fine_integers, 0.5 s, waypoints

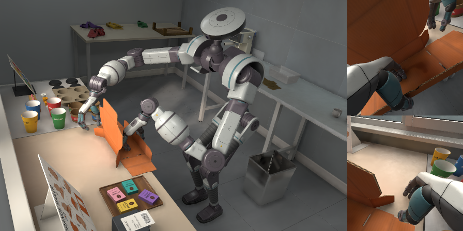R 788 -236 790, -18 39 -90, 98 -1 -20, 49, tips 21 24 153, 29 92 154, 6 93 154. L 633 15 781, -21 -1 -98, -98 1 21, 63, tips 22 -16 153, 30 -98 154, 6 -101 154. Base. Camera 1297 1310 1784, -50 -72 -48, -85 52 11
78751,-23649,79003,-19664,-18712,-2037,4864,2136,2354,15309,2947,9245,15426,610,9270,15419,63259,1542,78076,20974,-21142,-2192,6342,2169,-1588,15332,2997,-9820,15401,602,-10121,15395,0,0,0

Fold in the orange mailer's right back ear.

74556,-19254,78951,-18728,-17427,-4079,4862,2153,2343,15306,2944,9251,15423,607,9228,15391,63205,1489,76917,20788,-21000,-2611,7526,2169,-1490,15332,3082,-11628,15405,580,-10472,15497,6,-5,-3
